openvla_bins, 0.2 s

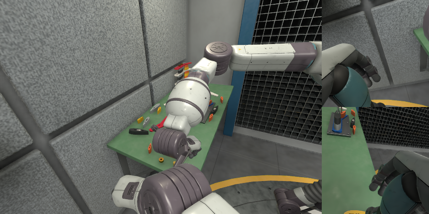R 108 223 650, -4 73 68, 86 -32 39, 34, tips 21 31 153, 34 85 155, 9 86 154. L -54 272 412, 13 73 67, 96 9 -28, 45, tips 21 -25 153, 33 -91 154, 9 -90 154. Base. Camera 1422, -8 -87 -49

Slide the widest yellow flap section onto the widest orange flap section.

128 140 131 126 95 112 73 128 128 128 128 128 128 128 128 128 128 128 128 128 128 128 97 128 128 128 128 128 128 128 128 128 128 128 128
